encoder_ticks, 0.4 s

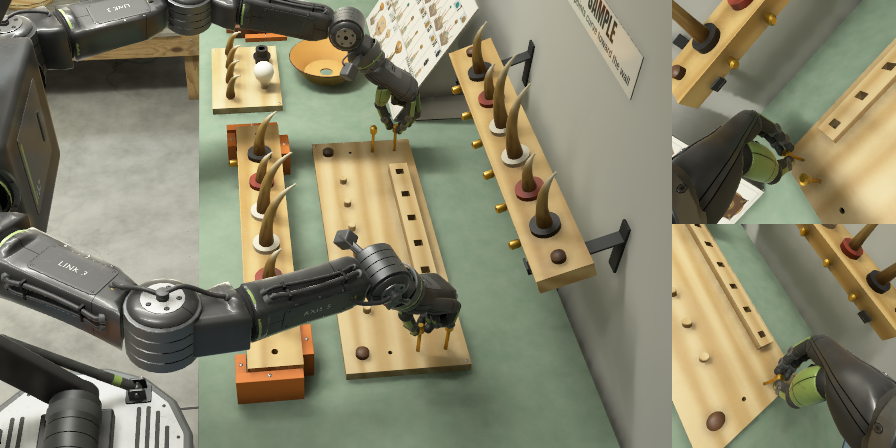R joints 89 37 -96 59 99 -47 -11, 669 -242 64, 0 0 -100, 87 50 0, 5, tips 16 38 123, 23 58 125, 7 57 125, -9 40 64, -21 39 57. L joints 91 28 -106 41 106 -44 -5, 716 270 64, -1 0 -100, -96 26 1, 5, tips 15 -38 123, 23 -57 125, 6 -59 125, -10 -40 60, -21 -40 55. Torso joints 400. Base. Camera 419 -1076 1089, 10 72 -69, 99 -12 2
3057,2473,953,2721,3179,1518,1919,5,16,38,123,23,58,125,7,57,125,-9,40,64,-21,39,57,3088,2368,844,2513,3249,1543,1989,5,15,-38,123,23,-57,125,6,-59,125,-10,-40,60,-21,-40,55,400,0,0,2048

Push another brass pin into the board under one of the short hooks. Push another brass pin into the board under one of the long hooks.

3105,2555,936,2879,3090,1555,2026,0,18,61,113,21,44,119,5,44,118,-9,40,59,-20,39,54,3145,2397,844,2573,3219,1506,2032,0,17,-53,118,22,-48,122,6,-51,121,-10,-41,57,-21,-41,52,400,0,0,2048
